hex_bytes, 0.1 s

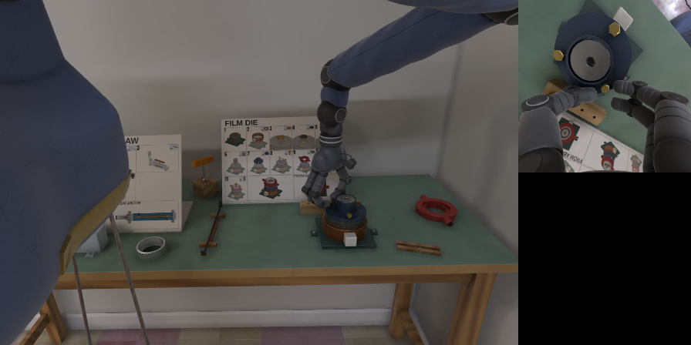R 183 497 894, 0 100 -1, -83 0 -55, 23, tips 0 -23 158, 15 22 160, -15 21 160. Base. Camera 1410, -2 41 91, 100 4 0

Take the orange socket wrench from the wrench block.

8007FF7A7800800800D9C800800800800800800800800800800800800
